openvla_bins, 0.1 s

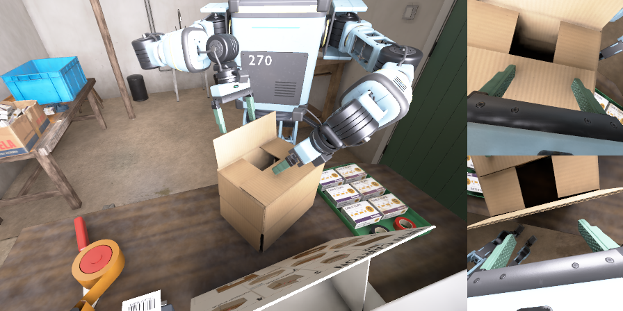R 13 -101 666, 20 90 39, -75 40 -53, 110. L 156 16 607, -37 39 84, 76 -40 52, 99. Base. Camera 586, -2 -80 -59

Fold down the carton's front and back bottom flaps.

133 129 122 139 122 134 255 128 128 128 129 128 128 231 128 128 128
